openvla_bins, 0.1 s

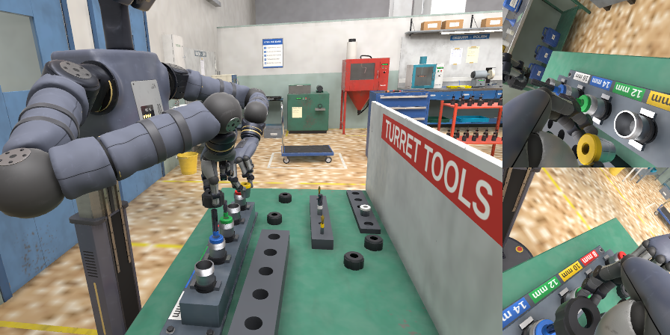R -86 62 735, 4 96 29, -25 -27 93, 43, tips 14 13 124, 23 71 125, 6 70 125, -10 42 56, -22 42 51. L -18 52 941, 24 97 11, 64 -24 73, 24, tips 14 -26 124, 24 -66 125, 6 -64 125, -10 -43 56, -22 -42 51. Base. Camera 494, -4 -96 -29

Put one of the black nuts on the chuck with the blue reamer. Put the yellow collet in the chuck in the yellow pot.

128 128 128 128 128 128 74 128 128 128 128 128 128 128 128 128 128 128 128 128 128 128 120 130 128 128 133 130 25 128 128 128 128 128 128 128 128 128 128 128 128 128 128 128 128 128 128
